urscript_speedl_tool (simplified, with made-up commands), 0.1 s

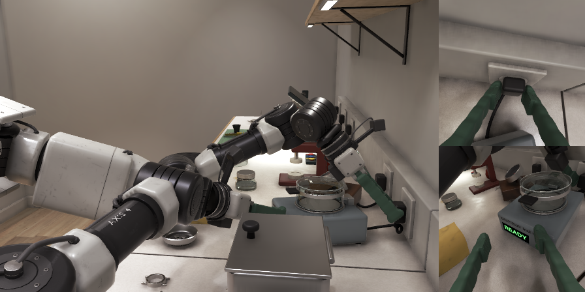R 80 339 852, 58 40 71, 78 -1 -63, 75. L 354 344 852, 63 75 -18, -21 -6 -98, 34. Camera 410, 0 23 97, 100 2 0

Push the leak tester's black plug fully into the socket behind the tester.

right: speedl(in_tool([0.000, 0.001, 0.000, 0.00, 0.00, 0.00]), a=5)
right: rq_move(100)
left: speedl(in_tool([0.000, 0.001, 0.000, 0.00, 0.00, 0.00]), a=5)
left: rq_move(254)
